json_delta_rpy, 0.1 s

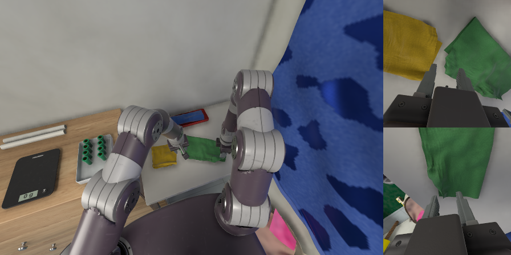R 353 -327 73, 5 -3 -100, 90 -42 6, 38. L 445 -122 71, 17 -13 -98, -6 -99 12, 43. Base. Head -20 52. Camera 13 -28 825, 58 -21 -79, -34 -94 0

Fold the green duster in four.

{"right": {"position": {"x": -1.2, "y": -0.2, "z": -3.3}, "rotation": {"roll": 0.2, "pitch": 0.0, "yaw": -1.7}}, "left": {"position": {"x": 0.2, "y": -2.0, "z": -3.9}, "rotation": {"roll": -0.5, "pitch": 0.5, "yaw": 2.8}}}
